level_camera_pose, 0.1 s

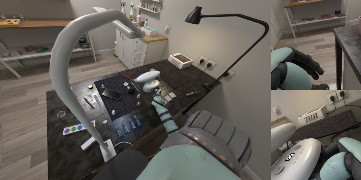R 221 553 544, -44 34 83, 89 0 46, 7, tips 12 25 105, 13 53 105, 6 37 62. L -458 461 -25, 37 82 44, 76 0 -64, 17, tips 13 -24 104, 20 -54 105, 6 -54 106. Base. Head -40 41. Camera 578, 8 74 67, 99 -11 0
R555638386456534583589500546007t500500500i500500500m500500500 L386615244537582544576500436017t500500500i500500500m500500500 B500500500 E500500

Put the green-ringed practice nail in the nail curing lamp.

R558638380456534583589500547008 Lm500499499 E501500
